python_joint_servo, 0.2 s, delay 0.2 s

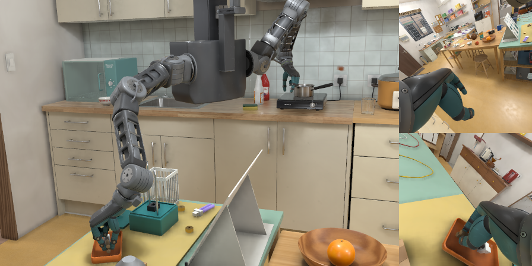R joints 76 65 -122 51 -103 66 -60, 412 -755 47, -1 1 -100, -50 -87 -1, 1, tips 14 31 124, 17 51 125, 7 44 66, -10 42 58. L joints -17 147 -116 120 49 84 23, -17 546 332, -3 -17 -98, -99 17 0, 23, tips 15 -20 124, 15 -73 125, 7 -43 74, -10 -40 66. Torso joints 387. Base. Camera 1470 -1204 644, -77 59 -23, 61 79 -3
right.servo_j([1.333, 1.129, -2.134, 0.895, -1.802, 1.151, -1.050])
right.gripper.move(0.001)
right.move_thumb(0.014, 0.031, 0.124)
right.move_index(0.017, 0.051, 0.125)
right.move_middle(0.007, 0.044, 0.066)
right.move_ring(-0.010, 0.042, 0.058)
left.servo_j([-0.303, 2.559, -2.018, 2.086, 0.863, 1.469, 0.405])
left.gripper.move(0.023)
left.move_thumb(0.015, -0.020, 0.124)
left.move_index(0.015, -0.073, 0.125)
left.move_middle(0.007, -0.043, 0.074)
left.move_ring(-0.010, -0.040, 0.066)
torso.move(0.387)
base.move(0.000, 0.000, 0.000)

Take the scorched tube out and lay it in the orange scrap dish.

right.servo_j([1.256, 1.063, -2.119, 0.789, -1.755, 1.104, -1.071])
right.gripper.move(0.000)
right.move_thumb(0.016, 0.035, 0.123)
right.move_index(0.018, 0.047, 0.124)
right.move_middle(0.007, 0.044, 0.067)
right.move_ring(-0.010, 0.042, 0.059)
left.servo_j([-0.302, 2.559, -2.019, 2.084, 0.863, 1.471, 0.406])
left.move_middle(0.007, -0.043, 0.073)
